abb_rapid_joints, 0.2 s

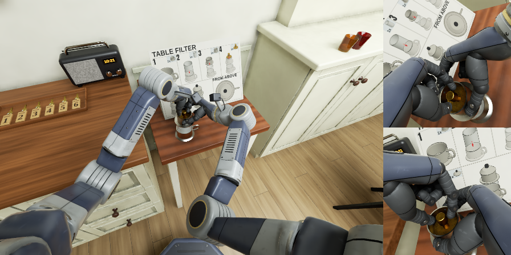R joints -50 43 70 82 20 -76 -6, 577 22 122, -3 82 -57, 100 4 0, 52, tips 14 13 124, 24 79 125, 6 80 125, -10 43 56, -22 42 51. L joints 6 47 -35 84 22 -85 10, 578 26 144, 0 0 -100, -91 42 0, 5, tips 4 -32 124, 26 -60 125, 7 -45 69, -10 -41 63, -22 -40 56. Torso joints 616. Base. Camera 110 0 631, 62 -1 -78, -1 -100 0
T_ROB_R: MoveAbsJ [-49.5,42.6,69.5,82.5,19.9,-75.9,-6.2], vmax, fine, tool0;
T_ROB_R: g_MoveTo 51.6;
T_ROB_R: Set_thumb [14.5,13.2,124.4];
T_ROB_R: Set_index [23.7,79.4,125.5];
T_ROB_R: Set_middle [6.0,80.2,125.0];
T_ROB_R: Set_ring [-10.0,43.1,55.9];
T_ROB_R: Set_little [-21.7,41.6,51.2];
T_ROB_L: MoveAbsJ [5.5,47.0,-35.1,84.0,22.4,-85.1,9.9], vmax, fine, tool0;
T_ROB_L: g_MoveTo 5.5;
T_ROB_L: Set_thumb [4.0,-32.3,123.8];
T_ROB_L: Set_index [26.1,-60.5,125.0];
T_ROB_L: Set_middle [6.7,-45.1,69.4];
T_ROB_L: Set_ring [-9.7,-40.9,62.9];
T_ROB_L: Set_little [-21.7,-39.9,56.1];
Set_torso [616.3];
Set_base [0.0,0.0,0.0];

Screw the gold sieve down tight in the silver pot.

T_ROB_R: MoveAbsJ [-49.5,42.6,69.6,82.4,19.9,-75.8,-6.2], vmax, fine, tool0;
T_ROB_R: g_MoveTo 36.9;
T_ROB_R: Set_thumb [17.4,51.2,113.5];
T_ROB_R: Set_index [21.8,59.1,121.6];
T_ROB_R: Set_middle [5.3,59.7,119.2];
T_ROB_R: Set_ring [-10.1,43.4,55.7];
T_ROB_R: Set_little [-21.3,41.6,51.2];
T_ROB_L: g_MoveTo 11.4;
T_ROB_L: Set_thumb [15.9,-28.8,123.8];
T_ROB_L: Set_index [14.9,-63.4,125.0];
T_ROB_L: Set_middle [6.6,-45.1,68.8];
T_ROB_L: Set_ring [-9.7,-41.0,62.6];
T_ROB_L: Set_little [-21.4,-39.9,56.1];
